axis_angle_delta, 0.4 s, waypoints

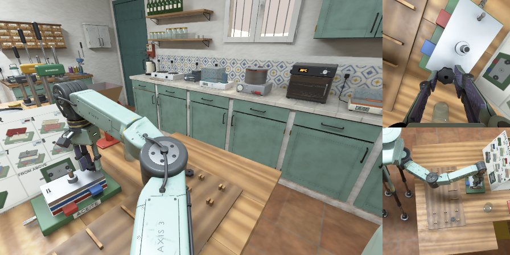R 835 -114 990, 0 0 -100, 78 62 0, 35. Base. Camera 227 -58 1368, 70 -57 -43, -63 -77 0

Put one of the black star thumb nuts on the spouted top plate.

position: 0.0 0.0 -0.4; rotation: 0.64 -0.46 0.62 0.2; gripper: 0.0
base: 0.0 0.0 0.0
